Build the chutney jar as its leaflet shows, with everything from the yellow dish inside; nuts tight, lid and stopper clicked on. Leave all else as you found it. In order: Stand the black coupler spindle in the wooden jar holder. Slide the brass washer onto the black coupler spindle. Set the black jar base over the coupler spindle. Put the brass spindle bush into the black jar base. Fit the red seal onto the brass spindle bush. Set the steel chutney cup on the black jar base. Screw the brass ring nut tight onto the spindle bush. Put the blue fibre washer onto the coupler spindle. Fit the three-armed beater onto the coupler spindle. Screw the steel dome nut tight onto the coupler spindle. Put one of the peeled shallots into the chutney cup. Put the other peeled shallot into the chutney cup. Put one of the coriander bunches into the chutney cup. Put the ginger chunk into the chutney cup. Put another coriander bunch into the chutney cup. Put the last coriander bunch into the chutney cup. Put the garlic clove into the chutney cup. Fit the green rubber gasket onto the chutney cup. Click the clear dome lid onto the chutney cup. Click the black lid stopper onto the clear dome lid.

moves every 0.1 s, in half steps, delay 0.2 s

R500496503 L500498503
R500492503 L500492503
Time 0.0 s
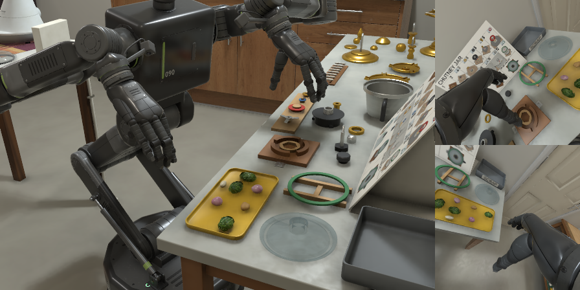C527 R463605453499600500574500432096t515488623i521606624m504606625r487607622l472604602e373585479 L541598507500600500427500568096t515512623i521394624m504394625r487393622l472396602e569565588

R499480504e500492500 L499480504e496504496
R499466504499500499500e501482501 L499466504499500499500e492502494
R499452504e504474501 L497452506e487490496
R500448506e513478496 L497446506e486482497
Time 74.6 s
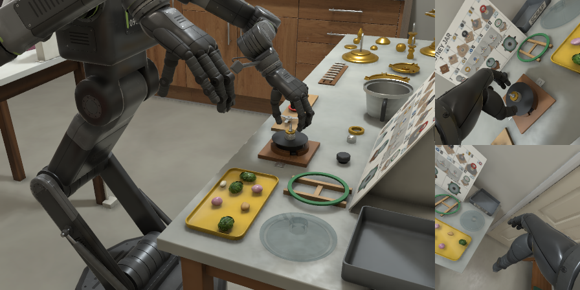C527 R488566423500600500590500457096t515488623i521606624m504606625r487607622l472604602e396552423 L543623525509599504424504565060t515491624i524415625m506416625r490460566l478461560e531583618

L524492609499492504500
L525498613499492504500e475456610
L524502612499492504500
L527502612499492504500
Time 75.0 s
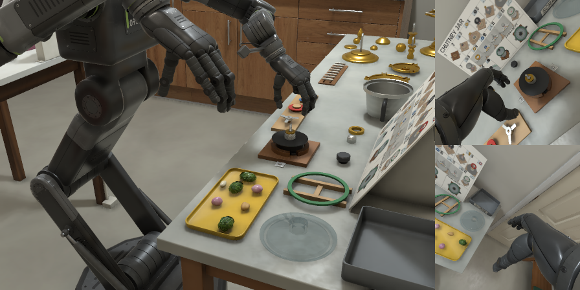C527 R488566423500600500590500457096t515488623i521606624m504606625r487607622l472604602e397552423 L547621545506600503421503561064t515493624i524414625m506414625r490460566l478461560e527576638

L525506610497490506500
L525510613497490506500
L524514609499492504500
L525518607499492504500
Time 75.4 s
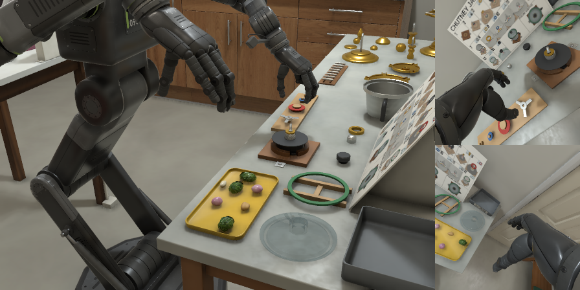C527 R488566423500600500590500457096t515488623i521606624m504606625r487607622l472604602e396552423 L552622567503600502417501556064t515493624i524414625m506414625r490460566l478461560e518565658

L521520589497494503500
L514520559497496503500
L508520534499496501500
L504518513
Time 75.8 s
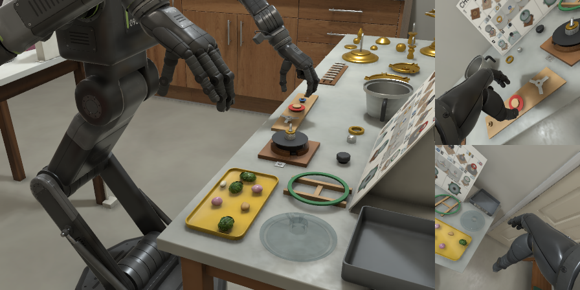C527 R488566423500600499590500457096t515488623i521606624m504606625r487607622l472604602e396552423 L556626585501600500415500552064t515493624i524414625m506414625r490460566l478461560e509555669

L503512503
L501506499
hold
hold
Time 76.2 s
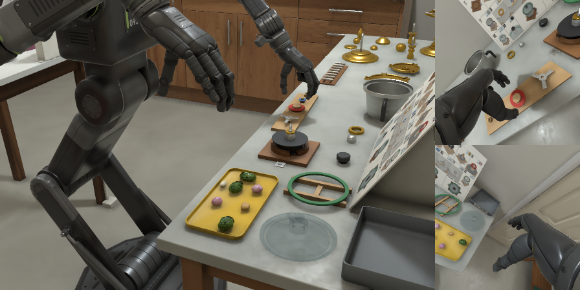C527 R488566423500600499590500457096t515488623i521606624m504606625r487607622l472604602e396552423 L557629586500600500414500551064t515493624i524414625m506414625r490460566l478461560e509555669

hold
hold
hold
hold
L501498499
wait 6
L500508500
L500518500
L500530500
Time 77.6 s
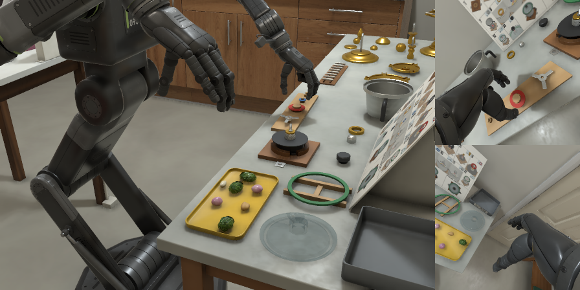C527 R488566423500600499590500457096t515488623i521606624m504606625r487607622l472604602e396552423 L557629586500600500414500551064t515493624i524414625m506414625r490460566l478461560e509555669

L500536500
L500536500
L500530500
L500522500
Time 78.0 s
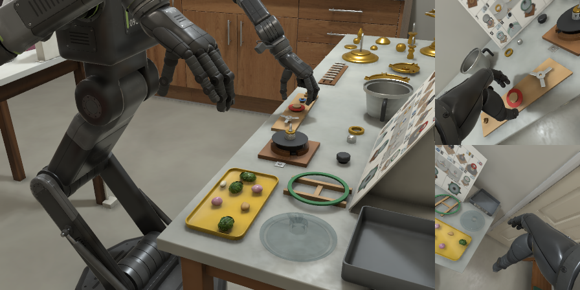C527 R488566423500600499590500457096t515488623i521606624m504606625r487607622l472604602e396552423 L557635586500600500414500551064t515493624i524414625m506414625r490460566l478461560e510559668

L500514500
hold
hold
hold
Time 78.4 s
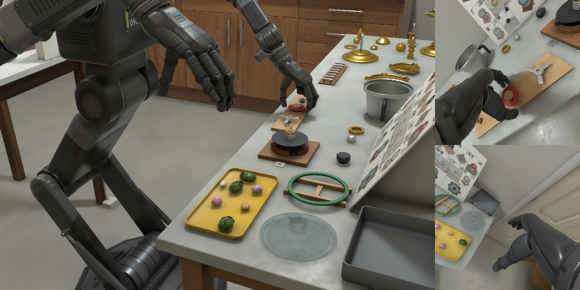C527 R488566423500600499590500457096t515488623i521606624m504606625r487607622l472604602e396552423 L557639586500600500414500551064t515493624i524414625m506414625r490460566l478461560e510560667

Lt500492500i500506500m500505500
Lt500487500i500512500m500511500
Lt500487500i500512500m500512500
Lt500497500i500501500m500501500
Lt501494499i500501500m500501499r500500498l501499498
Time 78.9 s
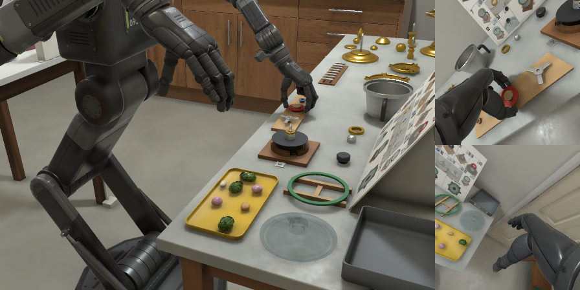C527 R488566423500600499590500457096t515488623i521606624m504606625r487607622l472604602e396552423 L557640586500600500414500551047t515484624i524423625m506422625r490460566l478461560e510560667

Lt501490499i500502500m500502499r500500497
Ll501500497
Lt500491499i499506499m500506499r500500497l501500497
Lt500491499i499507499r500500497
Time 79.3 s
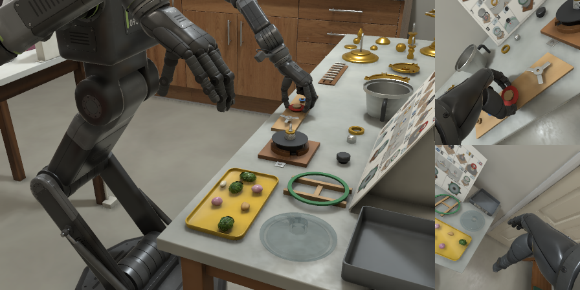C527 R488566423500600499590500457096t515488623i521606624m504606625r487607622l472604602e396552423 L557640586500600500414500551046t515482624i524422626m506421625r490460563l479460558e510560667

Ll500500498
Lt501490499r500500497l500500498
L500498500
L500486500r500499497l500499498
L501472499
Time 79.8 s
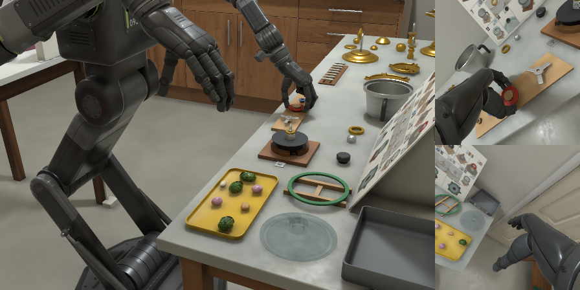C527 R488566423500600499590500457096t515488623i521606624m504606625r487607622l472604602e396552423 L557639586500600500414500551045t515483624i524423625m506422625r490460560l479460554e510560667

L497458486
L492452469i500505499r500499498l500499498
L486454438e527514476
L483460415
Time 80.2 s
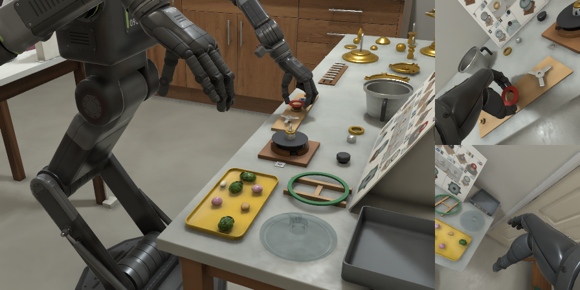C527 R488566423500600499590500457096t515488623i521606624m504606625r487607622l472604602e396552423 L556634584500600500414500551045t515483624i524423625m506422625r490459558l479459553e510559667

L479464400r499498499
L477470398
L477472398
L477476398
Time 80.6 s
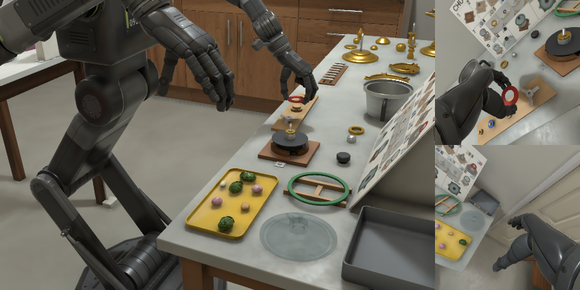C527 R488566423500600499590500457096t515488623i521606624m504606625r487607622l472604602e396552423 L552626567500600500414500551045t515483624i524423625m506422625r490458556l478459551e519568656

L476478400
L476480400e541534397
L477482398500502500500
L479486400
